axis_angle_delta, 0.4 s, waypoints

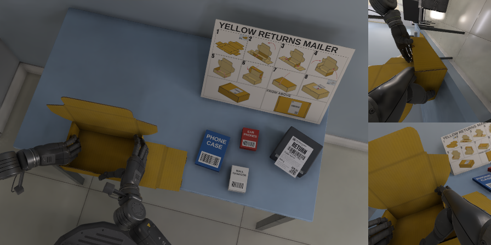R 438 -57 850, 39 73 -56, 90 -44 5, 96, tips 15 -36 106, 21 130 107, 4 130 108, -13 131 104, -30 124 84. L 444 117 809, 71 1 -70, -3 100 -2, 8, tips 17 -43 124, 21 -66 124, 4 -66 125, -13 -66 121, -27 -69 109. Base. Camera 189 -330 2082, 31 7 -95, 24 -97 1

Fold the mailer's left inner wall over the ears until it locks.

right position: 0.0 0.1 -0.8; rotation: 0.64 0.77 -0.04 0.9; thumb: -0.5 0.3 0.2; index: 0.0 0.0 0.0; middle: -1.5 0.4 -0.4; ring: 0.9 -1.5 0.8; little: 0.0 0.1 -0.1
left position: -0.3 -0.1 -1.5; rotation: 0.47 -0.88 0.07 3.3; gripper: 0.0; thumb: -0.1 -1.0 -0.3; index: 0.0 0.0 0.0; middle: 0.0 0.0 -0.1; ring: 0.0 0.1 -0.1; little: 0.0 0.0 0.0
base: 0.0 0.0 0.0
